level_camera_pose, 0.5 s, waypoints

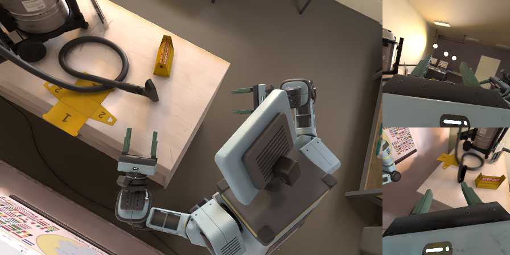R 285 793 420, -90 43 7, -5 -25 97, 70. L -60 686 233, 8 -39 92, 99 -7 -12, 70. Base. Camera 1129, 13 93 35, 99 -14 0
R571698355410543507495475597070 L485671308508461592599493488070 B500500500

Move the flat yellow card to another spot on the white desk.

R563710348404524483472437573070 L457685307487445583593465492070
